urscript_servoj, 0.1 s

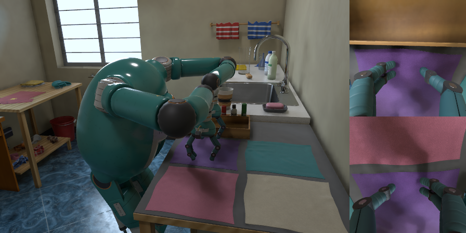R joints 95 58 -74 133 89 -85 -87, 329 -111 30, -1 0 -100, -100 -3 1, 50, tips 0 -35 146, 12 33 146, -12 32 146. L joints 95 50 -73 131 -92 89 103, 324 74 32, 1 1 -100, 100 3 1, 50, tips 0 34 145, 12 -33 147, -12 -33 147. Torso joints 451. Base. Camera 516 -1000 524, -29 89 -35, 95 30 -4
servoj([1.6515, 1.0171, -1.2966, 2.3176, 1.5547, -1.4864, -1.5106]) # right
rq_move(154) # right
set_thumb([0.000, -0.035, 0.146]) # right
set_index([0.012, 0.033, 0.146]) # right
set_middle([-0.012, 0.032, 0.146]) # right
servoj([1.6635, 0.8719, -1.2731, 2.2791, -1.6111, 1.5455, 1.7909]) # left
rq_move(155) # left
set_thumb([0.000, 0.034, 0.145]) # left
set_index([0.012, -0.033, 0.147]) # left
set_middle([-0.012, -0.033, 0.147]) # left
set_torso([0.451])
set_base([0.000, 0.000, 0.0000])

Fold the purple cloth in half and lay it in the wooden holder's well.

servoj([1.6373, 1.0122, -1.3077, 2.3168, 1.5307, -1.4788, -1.5091]) # right
set_thumb([0.000, -0.034, 0.145]) # right
set_index([0.012, 0.033, 0.147]) # right
set_middle([-0.012, 0.033, 0.146]) # right
servoj([1.6496, 0.8681, -1.2843, 2.2788, -1.6341, 1.5388, 1.7917]) # left
set_thumb([0.000, 0.034, 0.146]) # left
set_base([0.000, 0.000, 0.0006])
